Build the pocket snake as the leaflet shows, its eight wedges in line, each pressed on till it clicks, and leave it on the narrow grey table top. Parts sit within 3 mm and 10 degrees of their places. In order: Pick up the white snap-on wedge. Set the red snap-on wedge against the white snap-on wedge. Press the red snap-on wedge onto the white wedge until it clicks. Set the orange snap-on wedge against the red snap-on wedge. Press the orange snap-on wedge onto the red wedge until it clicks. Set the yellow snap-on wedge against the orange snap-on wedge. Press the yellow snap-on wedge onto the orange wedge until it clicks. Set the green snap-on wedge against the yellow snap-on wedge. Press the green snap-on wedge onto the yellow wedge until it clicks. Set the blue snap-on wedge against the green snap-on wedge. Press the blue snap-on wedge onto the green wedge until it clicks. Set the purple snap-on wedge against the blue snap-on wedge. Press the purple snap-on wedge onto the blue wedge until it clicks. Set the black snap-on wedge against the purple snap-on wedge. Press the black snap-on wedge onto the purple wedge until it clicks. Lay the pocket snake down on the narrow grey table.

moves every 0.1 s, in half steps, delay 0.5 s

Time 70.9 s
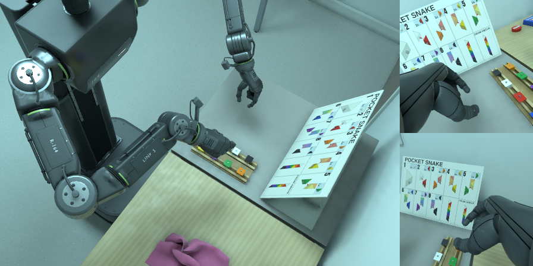C562 R533763386535582545580498440016t513519604i513559605m505536562r492534555l482533550e443727331 L552786433478592468416500555016t513481604i513441605m505464562r492466555l482467550e525722529

R508578507
R503562503
R498548500
R498528500
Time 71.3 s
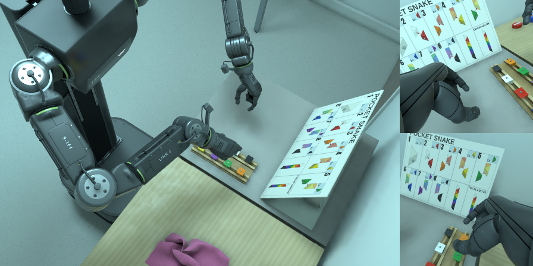C562 R539780391527586542584500445020t513517604i513562605m505536562r492534556l482533550e449734338 L552789433478592468416500555020t513483604i513438605m505464562r492466555l482467550e525722529

R498512498
hold
hold
hold
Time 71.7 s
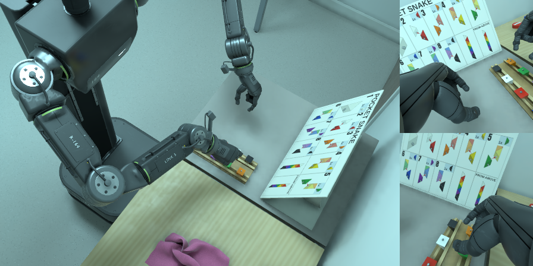C562 R541795393527587542584500445020t513517604i513562605m505536562r492534556l482533550e450741341 L552789433478592468416500555020t513483604i513438605m505464562r492466555l482467550e525723529

hold
hold
R496496499
R494496499
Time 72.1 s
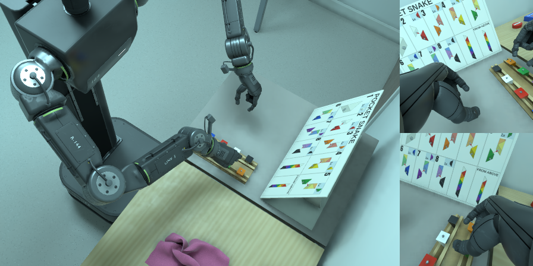C562 R541796392527587542584500445020t513517604i513562605m505536562r492534556l482533550e450742342 L552789433478592468416500555020t513483604i513438605m505464562r492466555l482467550e525723529

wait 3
R501508504t500501500i500499500
R504516507i500499500
R509528512i500499500
R512534518498500500500i500501500
R513542522e521520532
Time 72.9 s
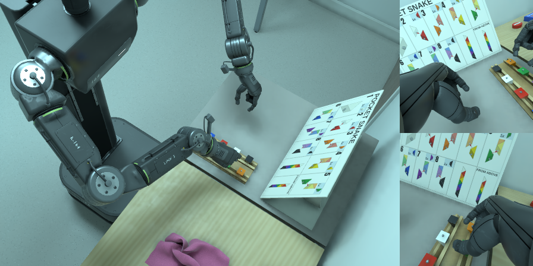C562 R540796392527587542584500445020t513517604i513562605m505536562r492534556l482533550e450742342 L552789433478592468416500555020t513483604i513438605m505464562r492466555l482467550e525723529

R513546522e520522535
R512544520e517522533
R510538518i500499500e513522532
R507530513500502500500e510516527
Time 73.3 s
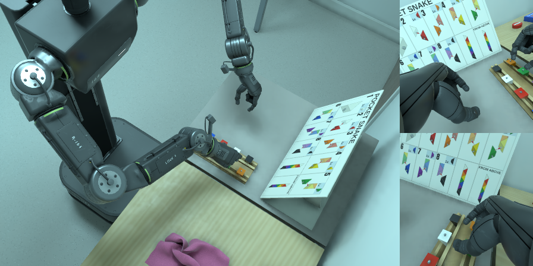C562 R542800394527587542584500445019t513517604i513561605m505536562r492534556l482533550e451744344 L552789433479592468416500555020t513483604i513438605m505464562r492466555l482467550e525723529

R505520511t500502500i500497500
R501512506t500504500i500495500
R499504504498500500500
Rt500503500i500495500
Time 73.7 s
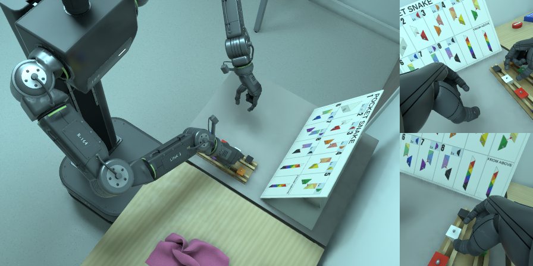C562 R545809398527587541584500445019t513517604i513562605m505536562r492534556l482533550e454748350 L552789433479592468416500555020t513483604i513438605m505464562r492466555l482467550e525723529

Rt500503500i500495500
Ri500495500
Rt500501501i500499500
Rt500504499i500494498m500500499r500500499l500500499
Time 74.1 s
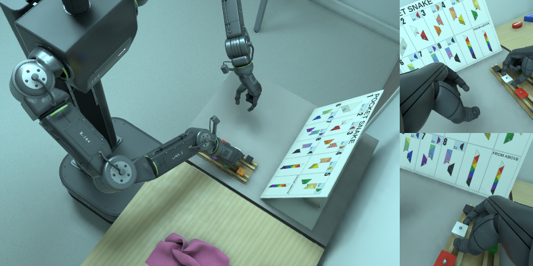C562 R545811400527587541583500445013t513521604i513558605m505536562r492534556l482533550e455750353 L552789433478592468416500555020t513483604i513438605m505464562r492466555l482467550e525722529

Rt501510497i502489496m500500497r500500498l500500498
Rt501515496i502485495r500500497
Ri502487496m500500497l500500498
Rt501515496i502487496m500500497r500500498l501500498
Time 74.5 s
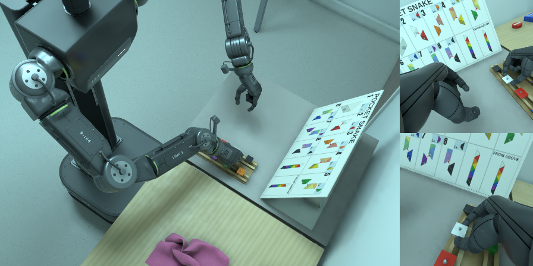C562 R545811400526588540583500445012t513522605i513555606m505536562r492534556l482533550e455750353 L552789433478592468416500555020t513483604i513438605m505464562r492466555l482467550e525722529

Ri502486496r500500498
R498486498t501514496m500500497r500500498l501500498
R498474498
R496458499m500500497r500500498l500500498
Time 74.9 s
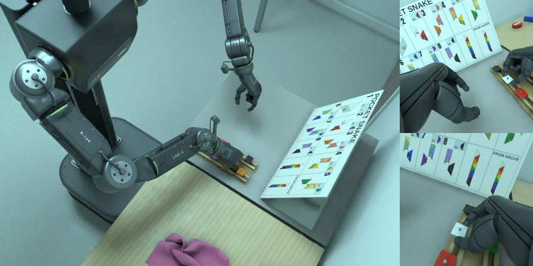C562 R545811400526588540583500445010t513523604i513553605m505537559r492534553l482533548e455750353 L552789433478592468416500555020t513483604i513438605m505464562r492466555l482467550e525722529

R493450497
R479448490503498497500m500500498r500500498l500500498
R463454479509496494500e465482452
R437470463518494488500e430496433 L495498497
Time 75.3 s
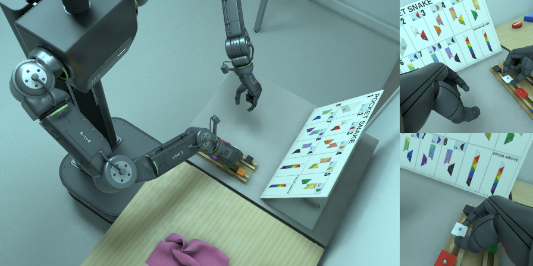C562 R545809399527588540583500445009t513523604i513554605m505537556r492533551l483533546e455749352 L552789433478592468416500555020t513483604i513438605m505464562r492466555l482467550e525722529

R416482451524492480500m500501499r500501499l500501499e398508426 L492500492
R402490444532490477500 L483504477
R397492443535488474500 L472510463
R397494441535486474500 L462516449
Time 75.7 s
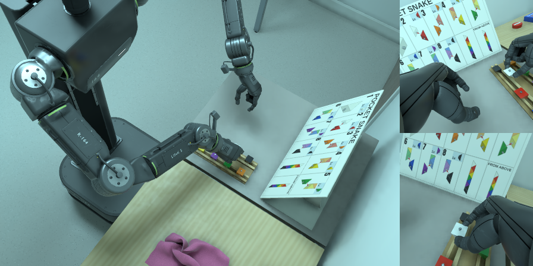C562 R542800398528586543584500446009t513523604i513554605m505537554r492533549l482533544e453746347 L552789433478592468416500555020t513483604i513438605m505464562r492466555l482467550e525722529

R399496442535486474500r499501499l500501500 L458520440
R404496445535486474500 L455520434e523536446
R414498451534488476500 L455520434e521536444
R435498463526490480500 L458526440e516538443
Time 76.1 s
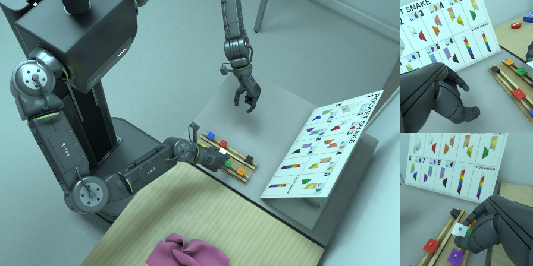C562 R528798390535575557586498449010t513523604i513554605m505538553r492534548l482534543e433748335 L549790430478592468416500555020t513483604i513438605m505464562r492466555l482467550e526724527

R458500476519494486500r500501499 L464530448e511538448
R479500490510496492500 L474534465
L484532481
L492522493
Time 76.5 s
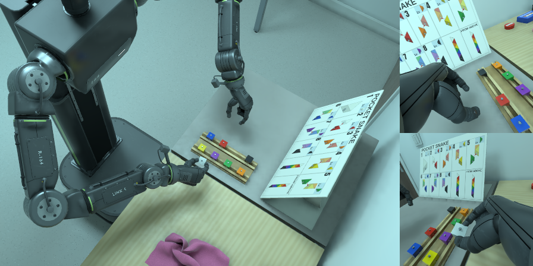C562 R512796381540556573589494455010t513523604i513554605m505538553r491535547l482535543e409750330 L542793419478592468416500555020t513483604i513438605m505464562r492466555l482467550e530730518

L498512498
L498504500
hold
R498500500
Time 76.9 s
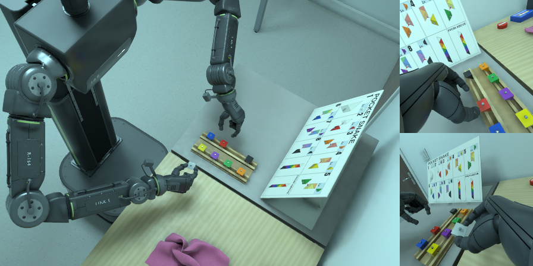C562 R507796378541547578590492457010t513523604i513554605m505538553r491536547l482535543e402752332 L537800411478592468416500555020t513483604i513438605m505464562r492466555l482467550e531736511

hold
hold
hold
hold
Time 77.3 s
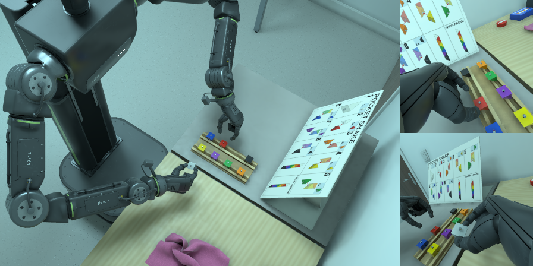C562 R507796378541547578590492457010t513523604i513554605m505538553r491536547l482535543e402752332 L537801411478592468416500555020t513483604i513438605m505464562r492466555l482467550e531738511

R498500502
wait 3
L498506498
L497514495498500500500
L494526491498502500500
L494532489496502501500
L491536488
L491534488
L492530490
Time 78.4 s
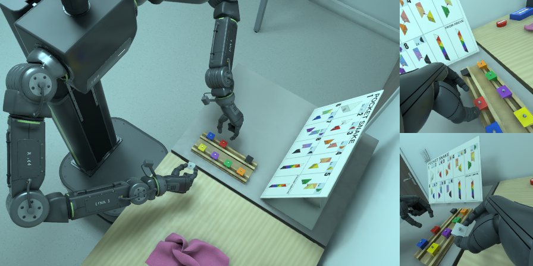C562 R507796378541547578590492457010t513523604i513554605m505538553r491536547l482535543e402752332 L537801411478592468416500555020t513483604i513438605m505464562r492466555l482467550e530738510

L494524491t500498500i500503500
Lt500495500i500505500
L498506498498500500500
Li500505500
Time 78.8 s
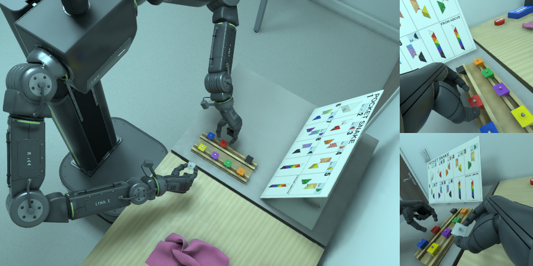C562 R507796378541547578590492457010t513523604i513554605m505538553r491536547l482535543e402752332 L536808408477591466417500556020t513483604i513438605m505464562r492466555l482467550e530742508

Lt500497500i500505500
Lt500497500i500505500
Li500501500
Li500505499
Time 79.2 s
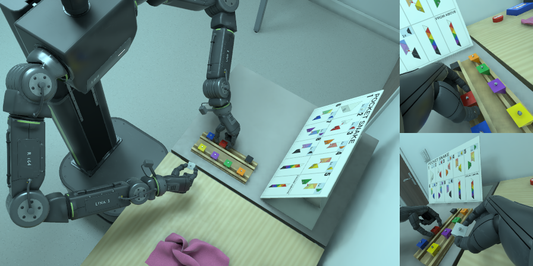C562 R507796378541547578590492457010t513523604i513554605m505538553r491536547l482535543e402752332 L535811407478591466417500556016t513481604i513441605m505464562r492466555l482467550e529745506

Lt501492498i502510497m500500498r500500498l500500499
Lt501487496i502516495m500500497l500500498
Lt501486496r500500497
Lt501485496i502515495m500500497l501500498
